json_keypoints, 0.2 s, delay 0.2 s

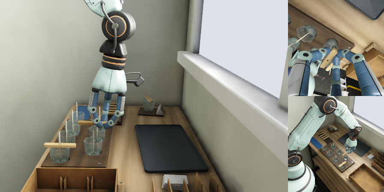R 421 -94 112, -15 0 -99, 2 -100 0, 13, tips 0 -23 147, 9 6 148, -8 5 148. Base. Camera 475 -847 390, 6 96 -26, 100 -5 4
{"arm": {"points": [438.3, -94.1, 231.2, 420.5, -77.8, 112.5, 421.1, -110.6, 112.5], "thumb": [0.0, -23.0, 146.8], "index": [8.6, 6.2, 148.0], "middle": [-8.1, 5.3, 147.7]}, "base": [0.0, 0.0, 0.000]}

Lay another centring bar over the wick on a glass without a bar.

{"arm": {"points": [438.5, -93.8, 227.4, 421.0, -78.7, 108.7, 421.6, -109.1, 108.6], "thumb": [0.0, -21.3, 146.2], "index": [8.5, 6.1, 147.7], "middle": [-7.6, 3.8, 147.1]}}
